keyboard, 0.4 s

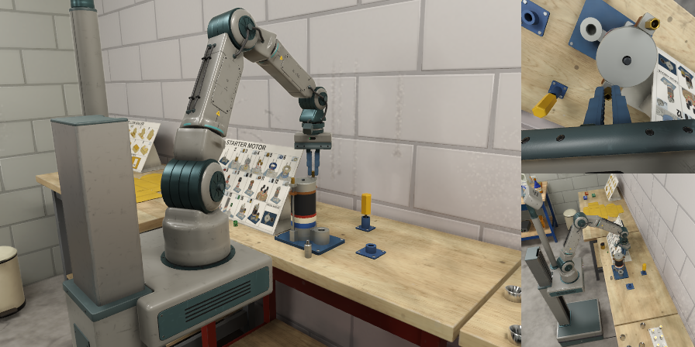R 155 288 1256, 0 100 0, -98 0 20, 9. Base. Camera 500, -1 22 97, 100 3 0

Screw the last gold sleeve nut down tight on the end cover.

> a1 s1 e46 x9
